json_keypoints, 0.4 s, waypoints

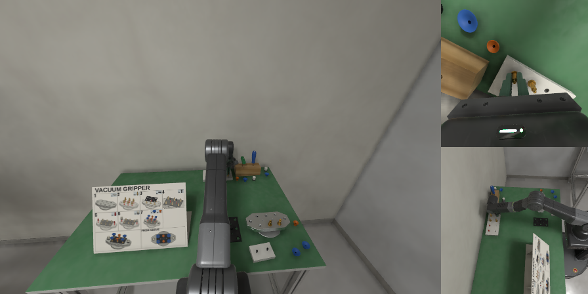R 777 -132 896, 0 0 -100, -58 81 0, 11. Base. Camera -76 -8 1601, 87 -7 -49, -8 -100 0
{"arm": {"points": [777.5, -131.5, 1015.6, 785.9, -144.2, 895.6, 768.1, -119.3, 895.6]}, "base": [0.0, 0.0, 0.000]}

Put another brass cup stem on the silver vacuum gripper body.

{"arm": {"points": [757.4, -137.4, 1050.5, 762.4, -145.8, 930.5, 751.1, -129.4, 930.5]}, "base": [0.0, 0.2, 0.000]}
